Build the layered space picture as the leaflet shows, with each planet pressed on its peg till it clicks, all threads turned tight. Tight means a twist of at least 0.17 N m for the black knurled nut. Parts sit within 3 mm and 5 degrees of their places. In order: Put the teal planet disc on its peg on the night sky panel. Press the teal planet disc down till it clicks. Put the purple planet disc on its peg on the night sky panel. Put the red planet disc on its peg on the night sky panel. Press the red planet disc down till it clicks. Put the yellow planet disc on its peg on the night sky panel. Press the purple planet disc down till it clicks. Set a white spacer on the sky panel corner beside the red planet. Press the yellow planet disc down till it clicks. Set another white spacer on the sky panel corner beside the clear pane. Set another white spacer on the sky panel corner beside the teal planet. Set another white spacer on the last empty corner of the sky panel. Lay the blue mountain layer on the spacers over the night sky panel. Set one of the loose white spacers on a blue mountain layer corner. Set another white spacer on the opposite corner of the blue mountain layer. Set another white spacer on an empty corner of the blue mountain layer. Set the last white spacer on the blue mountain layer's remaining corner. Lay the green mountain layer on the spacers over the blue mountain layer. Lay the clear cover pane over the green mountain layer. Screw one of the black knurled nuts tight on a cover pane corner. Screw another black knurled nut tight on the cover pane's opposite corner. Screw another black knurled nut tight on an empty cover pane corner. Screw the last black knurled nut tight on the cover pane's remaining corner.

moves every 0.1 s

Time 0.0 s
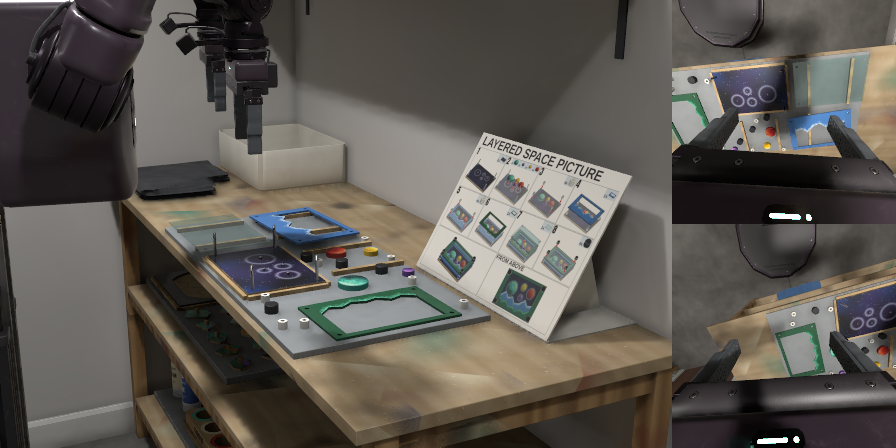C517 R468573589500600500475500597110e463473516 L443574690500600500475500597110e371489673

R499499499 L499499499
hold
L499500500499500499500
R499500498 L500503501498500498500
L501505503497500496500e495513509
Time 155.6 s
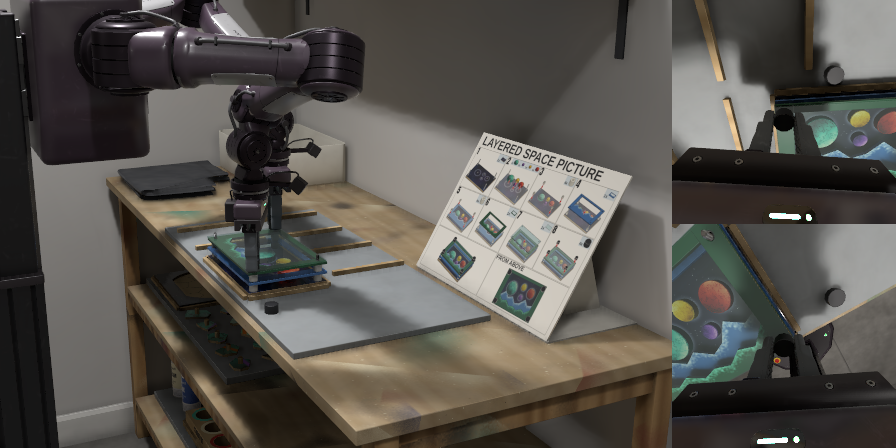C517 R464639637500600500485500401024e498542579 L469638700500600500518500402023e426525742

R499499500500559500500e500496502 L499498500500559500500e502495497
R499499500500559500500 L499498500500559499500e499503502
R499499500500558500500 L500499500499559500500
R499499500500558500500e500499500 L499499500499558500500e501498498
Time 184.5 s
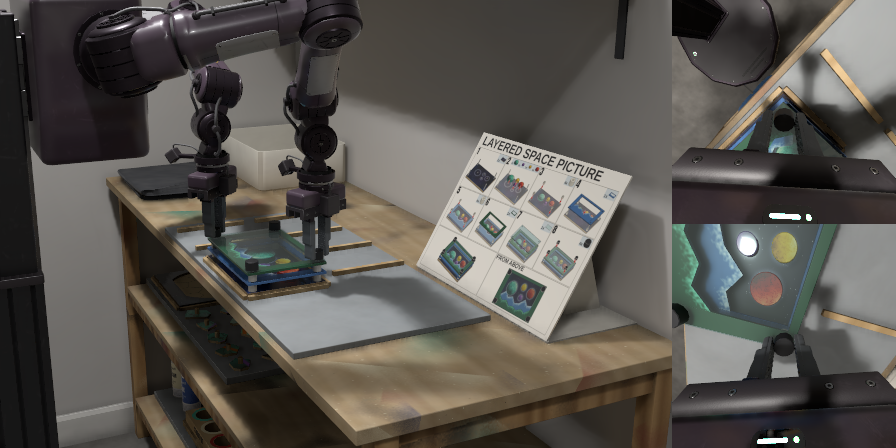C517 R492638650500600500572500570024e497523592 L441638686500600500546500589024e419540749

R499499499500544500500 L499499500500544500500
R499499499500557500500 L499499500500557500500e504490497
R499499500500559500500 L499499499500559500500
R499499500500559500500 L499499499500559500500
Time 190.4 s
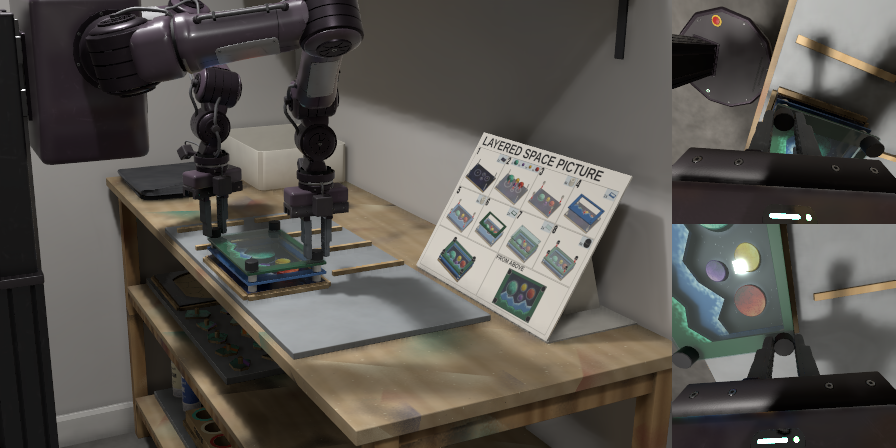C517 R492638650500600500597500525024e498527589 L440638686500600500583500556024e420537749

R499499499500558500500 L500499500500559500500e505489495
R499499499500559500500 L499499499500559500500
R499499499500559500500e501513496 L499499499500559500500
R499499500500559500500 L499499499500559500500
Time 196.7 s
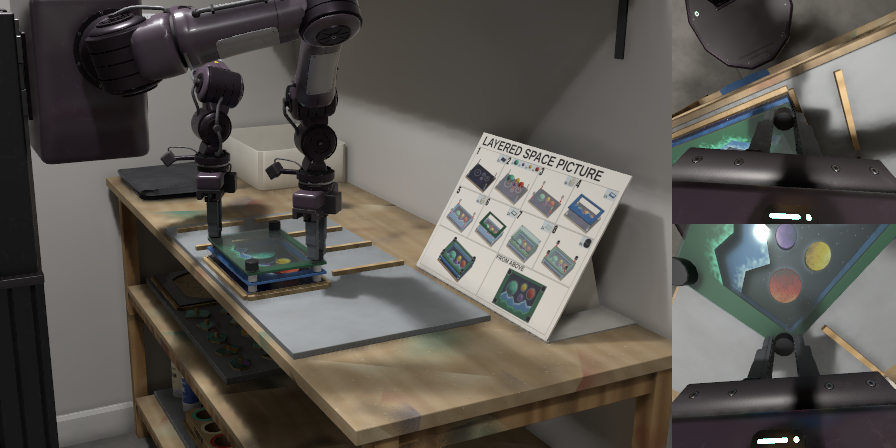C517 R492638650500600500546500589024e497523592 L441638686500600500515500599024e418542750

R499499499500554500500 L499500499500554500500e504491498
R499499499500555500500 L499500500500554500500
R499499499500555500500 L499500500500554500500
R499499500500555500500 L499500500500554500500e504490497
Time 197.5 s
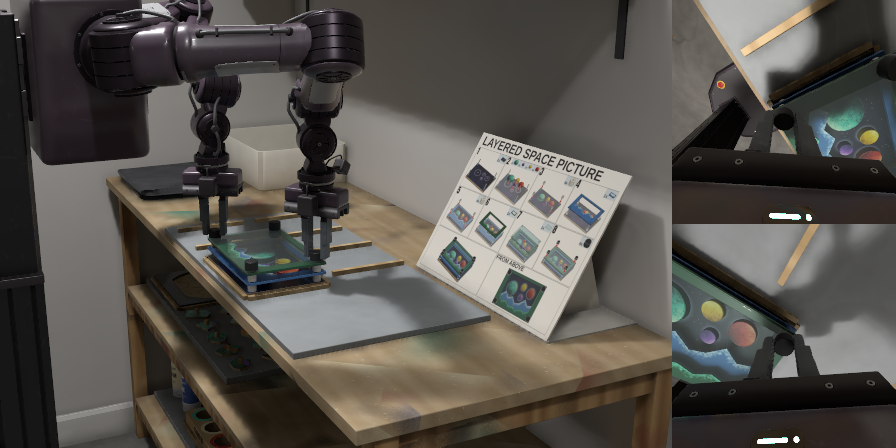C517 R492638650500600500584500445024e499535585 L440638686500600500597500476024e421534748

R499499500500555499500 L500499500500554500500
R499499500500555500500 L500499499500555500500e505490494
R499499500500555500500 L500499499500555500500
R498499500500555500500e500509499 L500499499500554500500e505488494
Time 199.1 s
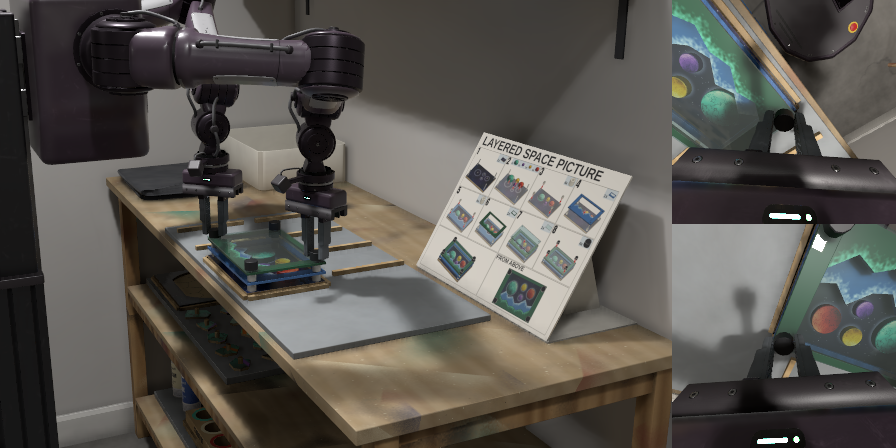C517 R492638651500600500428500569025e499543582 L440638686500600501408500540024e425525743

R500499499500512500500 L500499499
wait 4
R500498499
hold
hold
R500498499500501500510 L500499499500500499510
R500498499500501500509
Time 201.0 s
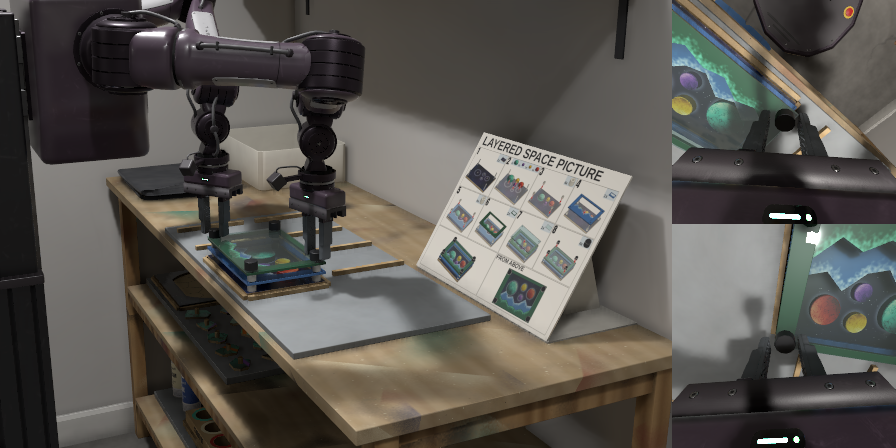C517 R492638650500600500436500577033e498543582 L441638686501600500412500548033e425525743

R499489499 L499489500
R499477498e501481498 L499477501
R498464494e499463496 L498464503
R499459488e496455491 L497459508
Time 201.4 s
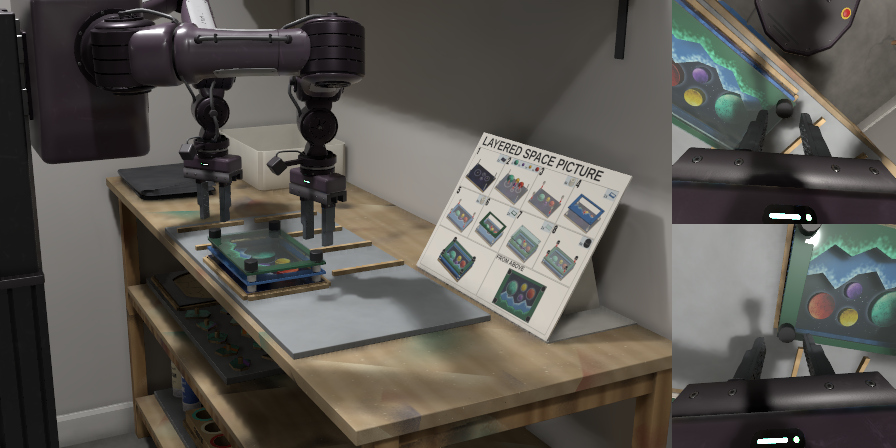C517 R493628649500600500436500577053e498534580 L441628687501600500412500548046e420518745

R499462481e493461483 L495463515
R499472477e493476477 L495473520
R500486473e493489475 L495486524500499501500
R501495474e493490478 L495496525
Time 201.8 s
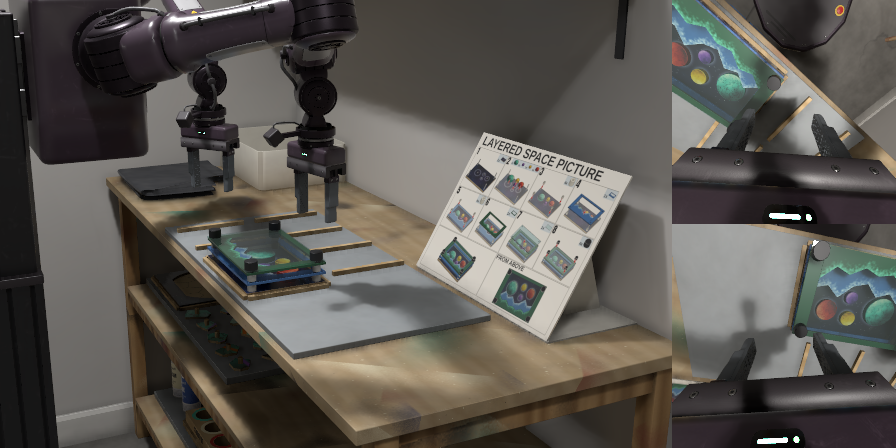C517 R492616639500600500436500577070e495522570 L439616695500600500412500548069e406512751

R501498478e493491482 L495499522
R500499483 L496499517
R499500488 L496500511
R499499494 L498500505
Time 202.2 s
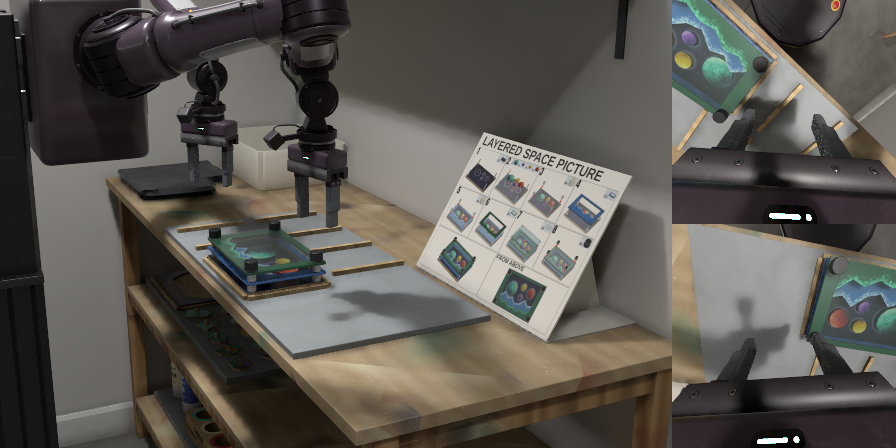C517 R493616632500600500436500577070e492520563 L437616703500600500412500548069e397513755

hold
R500500499 L499499500500499500500
hold
hold
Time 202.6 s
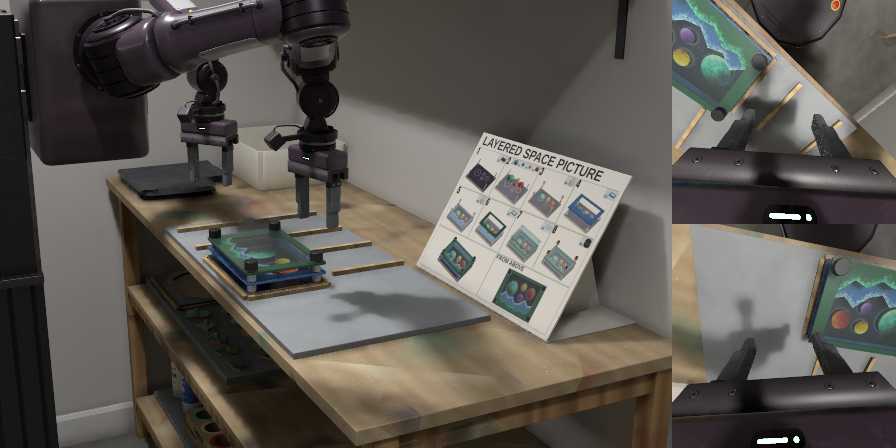C517 R493616631500600500436500577070e492520563 L437616703500600500412500547069e397513755

hold
hold
R498499500
hold
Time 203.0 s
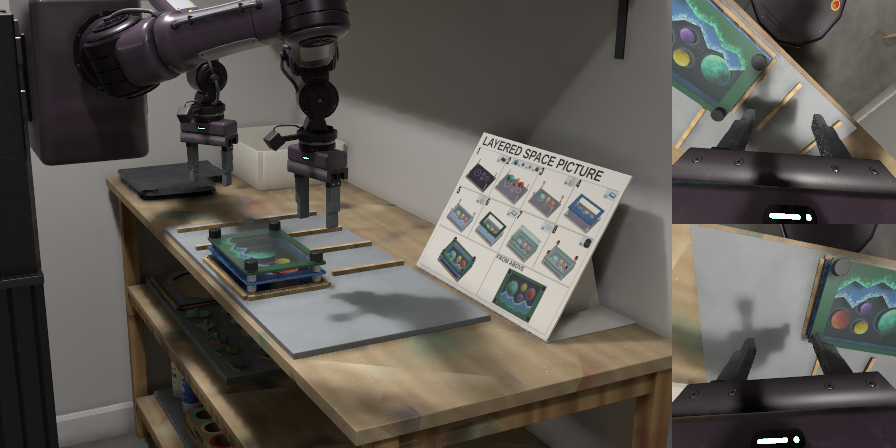C517 R493616631500600500436500577070e492520563 L437616703500600500412500547069e397513755

hold
L499500500
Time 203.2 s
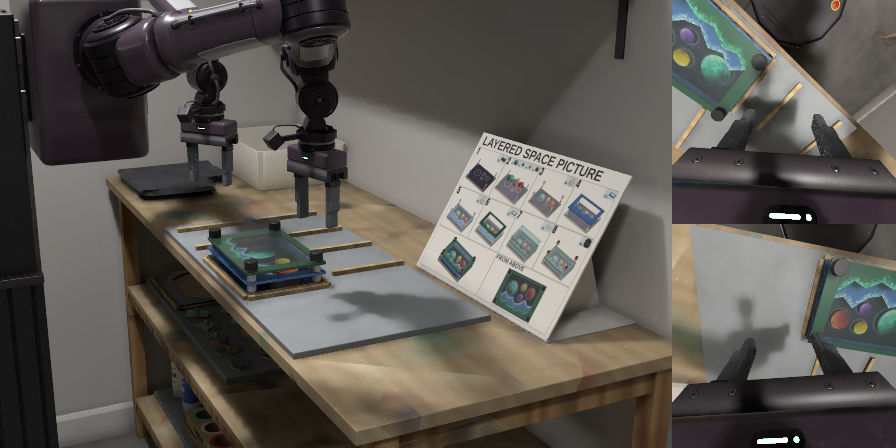C517 R493616631500600500436500577070e492520563 L437616703500600500412500547069e397513755

hold
hold
hold
hold
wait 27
done
